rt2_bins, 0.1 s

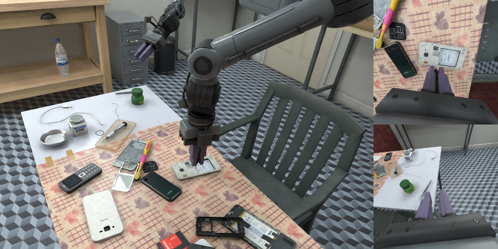R 454 -264 121, 77 28 -57, 35 -94 0, 22. L 485 363 63, 0 0 -100, -100 10 0, 10. Base. Camera 782 882 579, -37 -74 -56, -91 41 5

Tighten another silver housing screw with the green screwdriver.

0 128 128 128 128 128 128 195 129 124 128 128 128 167 255 128 128 128
